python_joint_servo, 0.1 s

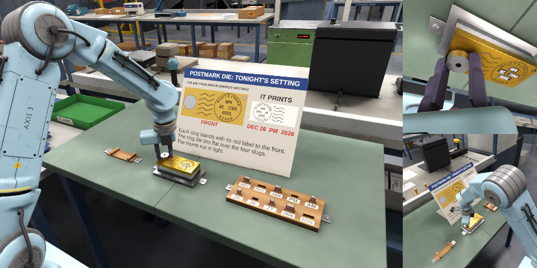R joints -15 31 -22 109 3 51 111, 537 -15 65, 0 0 -100, 62 -78 0, 26. Torso joints 507. Base. Camera -10 -473 542, 74 45 -51, 49 -87 -6
arm.servo_j([-0.258, 0.543, -0.392, 1.896, 0.057, 0.887, 1.945])
arm.gripper.move(0.026)
torso.move(0.507)
base.move(0.000, 0.000, 0.000)

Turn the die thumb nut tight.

arm.servo_j([-0.334, 0.556, -0.496, 1.909, 0.122, 0.898, 2.243])
arm.gripper.move(0.017)
